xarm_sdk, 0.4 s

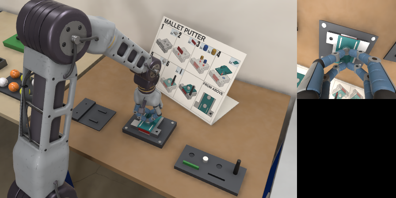R 778 -45 73, 14 3 -99, -27 96 0, 7, tips 18 -10 145, 18 13 145, -18 7 144, -18 -7 144. Base. Camera 108 -421 842, 65 36 -67, 48 -88 -1
arm.set_servo_cartesian([778.4, -45.3, 72.7, -179.8, 8.1, -164.1])
arm.set_gripper_position(48)
arm.move_thumb(18.0, -10.1, 144.8)
arm.move_index(18.4, 13.0, 145.2)
arm.move_middle(-18.4, 7.0, 144.0)
arm.move_ring(-18.4, -7.1, 144.0)
base.move(0.0, 0.0, 0.0)

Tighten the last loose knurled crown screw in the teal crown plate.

arm.set_servo_cartesian([777.5, -57.9, 70.8, -179.9, 8.2, -211.2])
arm.set_gripper_position(0)
arm.move_thumb(18.9, -4.2, 143.0)
arm.move_index(18.4, 0.8, 140.3)
arm.move_middle(-18.4, -0.6, 140.7)
arm.move_ring(-18.4, 0.5, 140.8)
base.move(0.0, -0.1, 0.0)
